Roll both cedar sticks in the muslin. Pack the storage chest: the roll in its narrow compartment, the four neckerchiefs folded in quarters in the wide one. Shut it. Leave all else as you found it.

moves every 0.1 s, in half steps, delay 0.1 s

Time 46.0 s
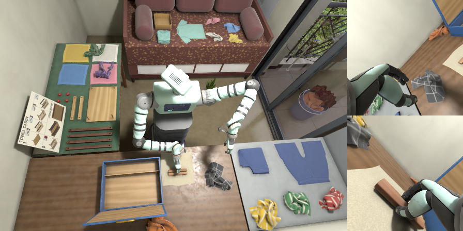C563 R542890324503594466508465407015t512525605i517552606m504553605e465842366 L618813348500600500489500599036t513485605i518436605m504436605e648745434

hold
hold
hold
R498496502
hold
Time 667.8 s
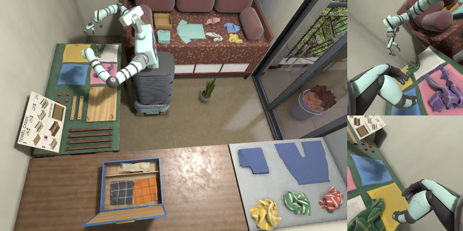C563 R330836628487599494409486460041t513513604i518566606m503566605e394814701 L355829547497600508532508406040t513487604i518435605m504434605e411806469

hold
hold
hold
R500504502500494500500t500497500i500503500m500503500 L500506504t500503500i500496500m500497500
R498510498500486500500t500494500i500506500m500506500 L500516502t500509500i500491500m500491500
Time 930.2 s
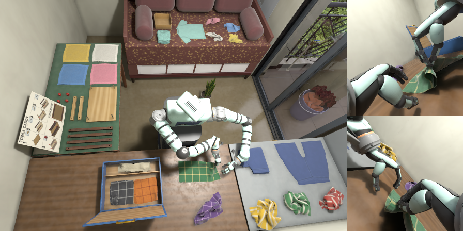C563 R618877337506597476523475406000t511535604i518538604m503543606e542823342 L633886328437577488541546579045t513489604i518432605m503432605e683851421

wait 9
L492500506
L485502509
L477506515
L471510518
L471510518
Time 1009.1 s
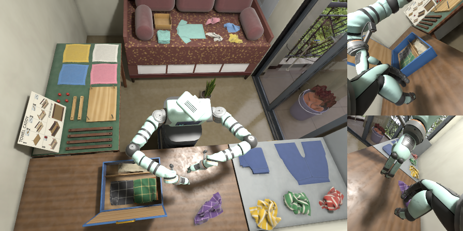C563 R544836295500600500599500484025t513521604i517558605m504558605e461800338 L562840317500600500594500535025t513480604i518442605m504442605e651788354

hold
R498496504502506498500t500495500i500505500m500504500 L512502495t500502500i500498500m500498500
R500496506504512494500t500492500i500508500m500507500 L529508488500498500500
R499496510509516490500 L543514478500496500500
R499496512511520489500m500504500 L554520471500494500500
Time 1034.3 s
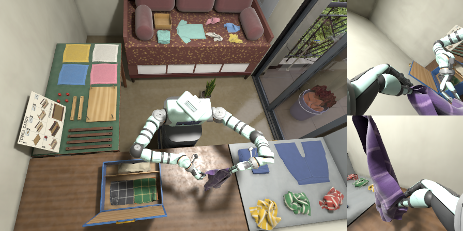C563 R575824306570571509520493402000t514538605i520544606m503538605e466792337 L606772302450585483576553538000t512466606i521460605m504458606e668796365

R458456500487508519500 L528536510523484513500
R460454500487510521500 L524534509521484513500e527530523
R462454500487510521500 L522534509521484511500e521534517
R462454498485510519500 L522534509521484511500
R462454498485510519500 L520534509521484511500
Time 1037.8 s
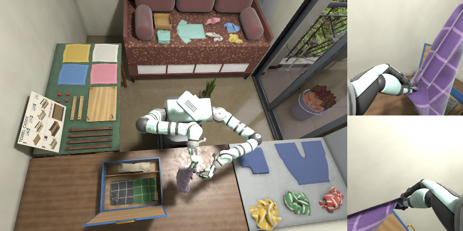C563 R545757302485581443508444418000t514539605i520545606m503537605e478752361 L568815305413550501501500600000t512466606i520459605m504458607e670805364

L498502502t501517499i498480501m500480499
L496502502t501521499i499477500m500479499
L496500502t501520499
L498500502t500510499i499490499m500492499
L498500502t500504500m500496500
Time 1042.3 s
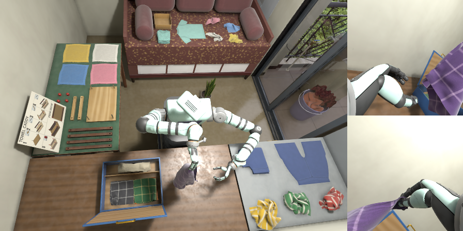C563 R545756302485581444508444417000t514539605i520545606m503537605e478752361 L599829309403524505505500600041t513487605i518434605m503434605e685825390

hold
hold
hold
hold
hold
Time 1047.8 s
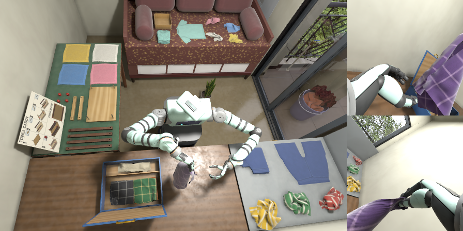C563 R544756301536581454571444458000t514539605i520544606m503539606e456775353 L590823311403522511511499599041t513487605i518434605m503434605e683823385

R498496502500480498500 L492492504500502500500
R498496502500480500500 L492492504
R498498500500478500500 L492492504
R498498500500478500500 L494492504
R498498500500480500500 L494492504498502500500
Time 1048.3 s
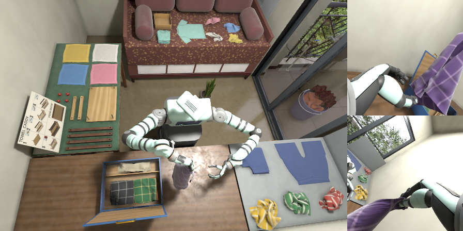C563 R544756300545581463578444473000t513539605i520544606m503539606e456779350 L588822311403521512512499599041t513487605i518434605m503434605e683822384

R498498500500480500500 L492494504
R500496502500482500500 L494494504500502502500
R500498502500486500500 L496494504
R500498502500490500500 L496494504
R500496502500494500500
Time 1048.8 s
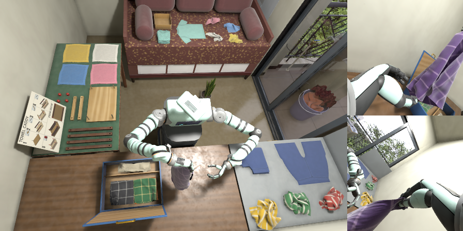C563 R544756300551581471582444486000t513539605i520544606m502539606e459782346 L587821312403521513513500599041t513487605i518434605m503434605e682823383

R498496504e502498500
R498498504e500496502
hold
hold
hold
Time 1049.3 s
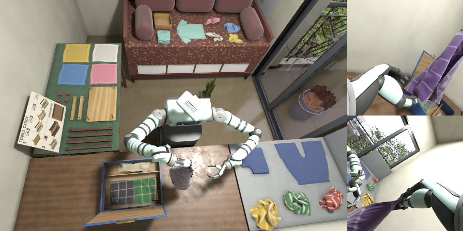C563 R544756300551581472582444488000t513539605i520544606m502539606e459782346 L587821312403521513513500599041t513487605i518434605m503434605e682822382

hold
hold
hold
hold
hold
hold
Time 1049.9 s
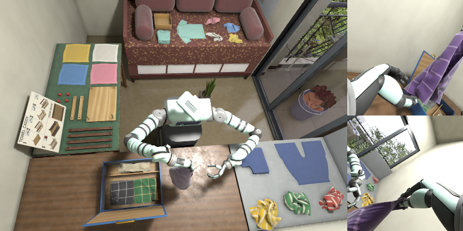C563 R544756300551581472582444487000t513539605i520544606m502539606e459782346 L587821312403521513513500599041t513487605i518434605m503434605e682822382

hold
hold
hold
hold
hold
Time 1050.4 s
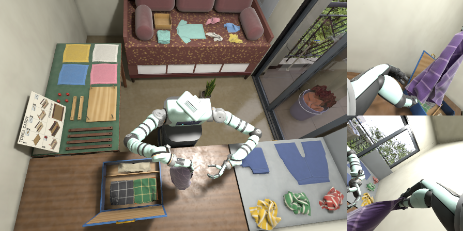C563 R544756300551581472582444487000t513539605i520544606m502539606e459782346 L587821312403521513513500599041t513487605i518434605m503434605e682822382

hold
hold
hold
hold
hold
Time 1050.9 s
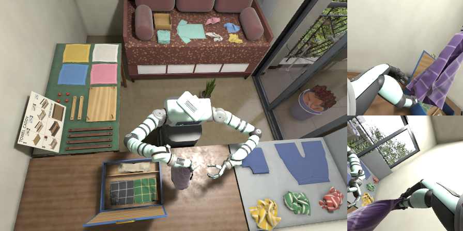C563 R544756300551581472582444487000t513539605i520544606m502539606e459782346 L587821312403521513513500599041t513487605i518434605m503434605e682822382

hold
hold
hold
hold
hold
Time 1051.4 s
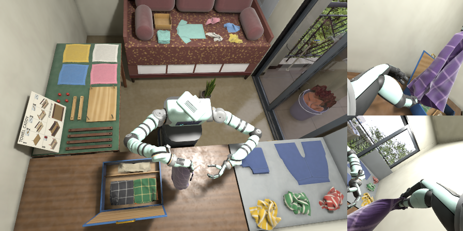C563 R544756300551581472582444487000t513539605i520544606m502539606e459782346 L587821312403521513513500599041t513487605i518434605m503434605e682822382

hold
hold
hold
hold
L488498501502498500500t500497500i500501500m500502500
L478500501506498498500t500496500m500501500
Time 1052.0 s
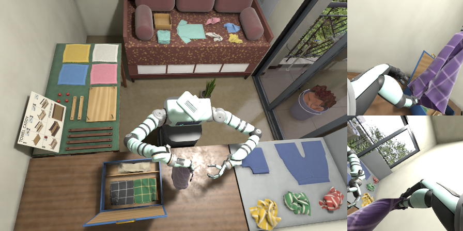C563 R544756300551581472582444487000t513539605i520544606m502539606e459782346 L586821312403520513513499599040t513487605i518434605m503434605e682821382

L466500500510496499500t500491499i500505500m500503499
L456500500512494499500t500499500i500501500m500501500e482428469
L456500500512492499500t500494499i500504500m500503500e480416471
Re506502496 L460500500512492497500t500503500i500500501m500501500e474430471
L464500502510496497500e479468473
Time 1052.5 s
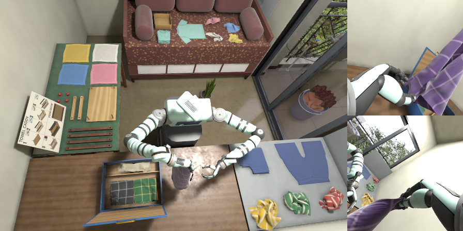C563 R544757300551581472582444487000t513539605i520544606m502539606e459782346 L575822311403520510508488599030t513481604i518438605m503437605e677804375

L470500502508496498500i500499500e485510475
L478500501506494498500e491530479
L486498501504496500500e495528486
L492496502502498500500e495516490
hold
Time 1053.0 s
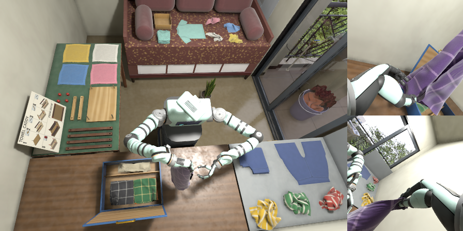C563 R544757300551581472582444487000t513539605i520544606m502539606e459782346 L570823310403521508505483598034t513484604i518437605m503437605e675808371

L498496504
hold
hold
hold
hold
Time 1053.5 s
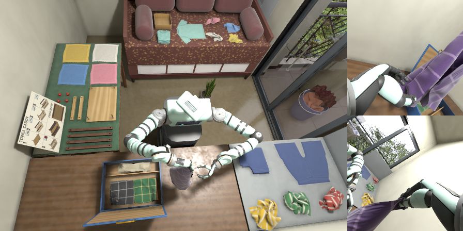C563 R544756300551581472582444487000t513539605i520544606m502539606e459782346 L570822310403521508504483598034t513484604i518437605m503437605e675809370

hold
hold
hold
hold
hold
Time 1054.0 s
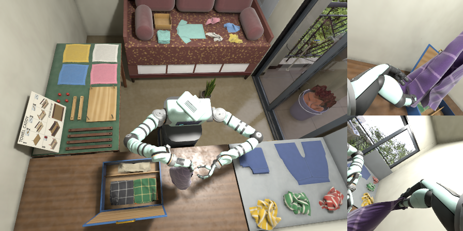C563 R544756300551581472582444487000t513539605i520544606m502539606e459782346 L570822310403521508504483598034t513484604i518437605m503437605e675809370

hold
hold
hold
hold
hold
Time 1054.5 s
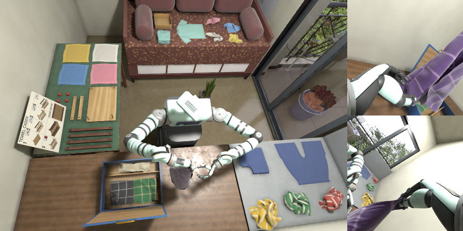C563 R544756300551581472582444487000t513539605i520544606m502539606e459782346 L570822310403521508504483598034t513484604i518437605m503437605e675809370

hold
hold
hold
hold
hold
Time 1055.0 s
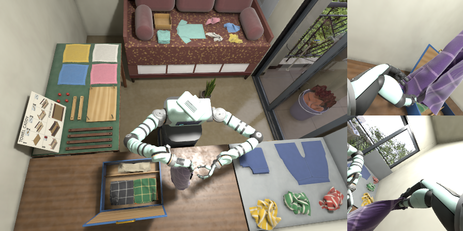C563 R544756300551581472582444487000t513539605i520544606m502539606e459782346 L570822310403521508504483598034t513484604i518437605m503437605e675809370

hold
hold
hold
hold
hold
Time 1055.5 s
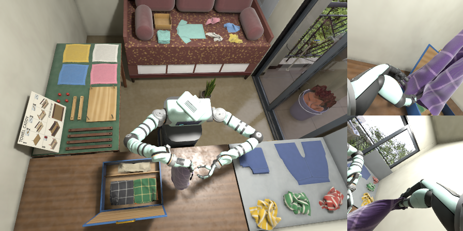C563 R544756300551581472582444487000t513539605i520544606m502539606e459782346 L570822310403521508504483598034t513484604i518437605m503437605e675809370

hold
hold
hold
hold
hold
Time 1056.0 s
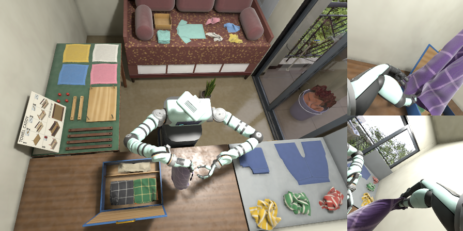C563 R544756300551581472582444487000t513539605i520544606m502539606e459782346 L570822310403521508504483598034t513484604i518437605m503437605e675809370

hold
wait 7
R500496504500514500500
R502496504500526500500
R502496506498526500500
R500496506498520500500
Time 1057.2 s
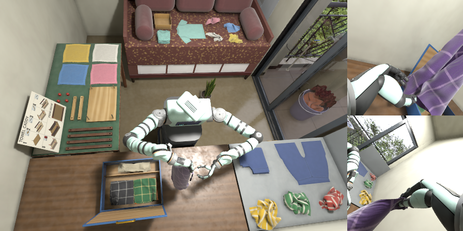C563 R544756300548581467580444479000t513539605i520544606m502539606e458780348 L570822310403521508504483598034t513484604i518437605m503437605e675809370

R500498504500512500500
R500498502
hold
hold
hold
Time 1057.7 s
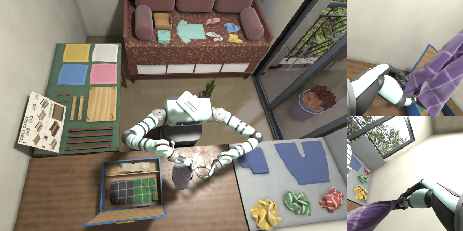C563 R544756300545581462578444472000t513539605i520544606m503539606e456779350 L570822310403521508504483598034t513484604i518437605m503437605e675809370

hold
hold
hold
hold
hold
hold
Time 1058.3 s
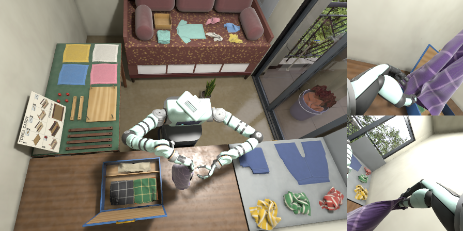C563 R544756300545581462578444472000t513539605i520544606m503539606e456779350 L570822310403521508504483598034t513484604i518437605m503437605e675809370

hold
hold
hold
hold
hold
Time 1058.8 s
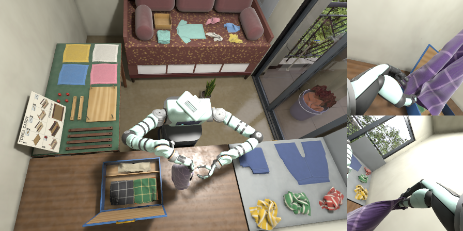C563 R544756300545581462578444472000t513539605i520544606m503539606e456779350 L570822310403521508504483598034t513484604i518437605m503437605e675809370

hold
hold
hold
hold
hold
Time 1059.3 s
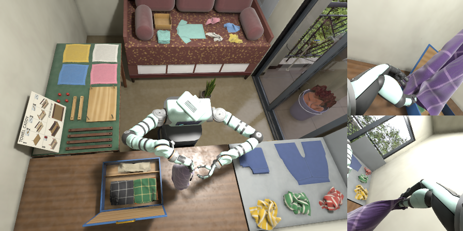C563 R544756300545581462578444472000t513539605i520544606m503539606e456779350 L570822310403521508504483598034t513484604i518437605m503437605e675809370

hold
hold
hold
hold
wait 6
L494498504
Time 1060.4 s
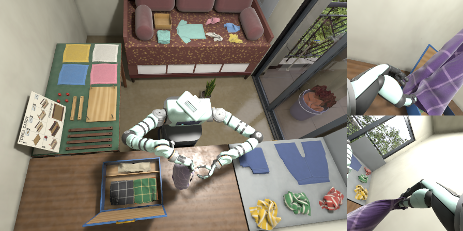C563 R544756300545581462578444472000t513539605i520544606m503539606e456779350 L570822310403521508504483598034t513484604i518437605m503437605e675809370

L488498505
L482498507
L478496507
L478496507
L478496507
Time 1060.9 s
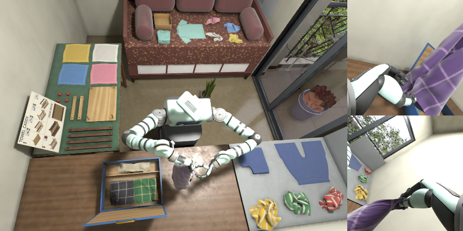C563 R544756300545581462578444472000t513539605i520544606m503539606e456779350 L566822311403521508504483598034t513484604i518437605m503437605e673812368

L476498505
L476496505
L482496505
L486498503
L490498503
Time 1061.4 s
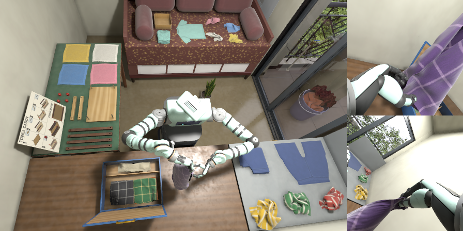C563 R544756300545581462578444472000t513539605i520544606m503539606e456779350 L559822312403521508504483598034t513484604i518437605m503437605e669816363

L492496504
hold
hold
hold
hold
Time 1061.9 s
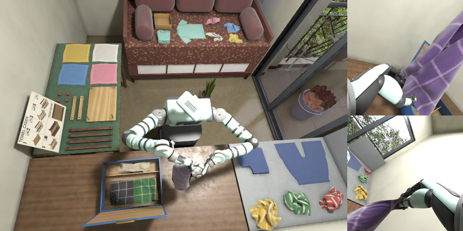C563 R544756300545581462578444472000t513539605i520544606m503539606e456779350 L558822312403521508504483598034t513484604i518437605m503437605e669816362

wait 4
Lt500498500i500503500m500502500
Lt500495500i500505500m500504500
Li500505500m500504500
Lt500496500i500505500m500504500
Lt500497500i500505500m500504500
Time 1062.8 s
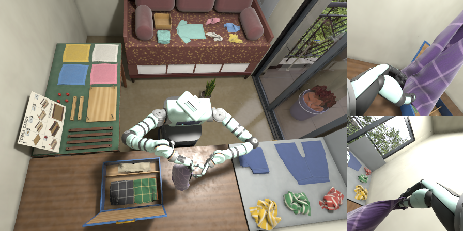C563 R544756300545581462578444472000t513539605i520544606m503539606e456779350 L558822312403521508504483598026t513480604i518442605m503441605e669816362

Lt500497500i500505500m500504500
Lt500497500i500505500m500505500
Lt500497500i500506500m500505500
Lt500497500i500506500m500505500
Lt500496500i500506500m500505500
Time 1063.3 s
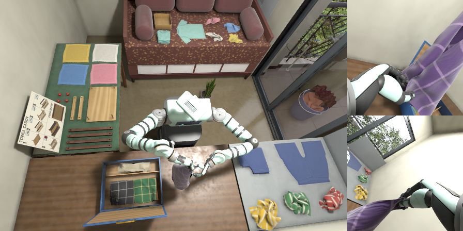C563 R544756300545581462578444472000t513539605i520544606m503539606e456779350 L558822312403521508504483598013t513476604i518451606m503449605e669816362

Lt500496500i500506500m500505500
Lt500496500i500506499m500505500
Lt500496500i500507499m500505500
Lt499496500m500505500
Lt499496500i500504499m500505500
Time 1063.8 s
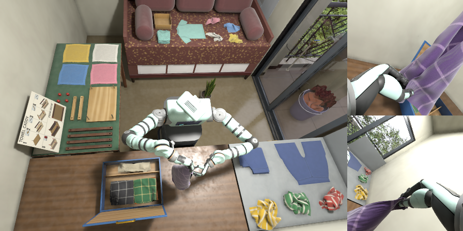C563 R544756300545581462578444472000t513539605i520544606m503539606e456779350 L558822312403521508504483598001t513471604i518459605m503455605e669816362

Lt500495500m500505500
Lt500494500m500505500
Lt500493499
Lt500494499m500502499
Lt501489496i499507497m501505497
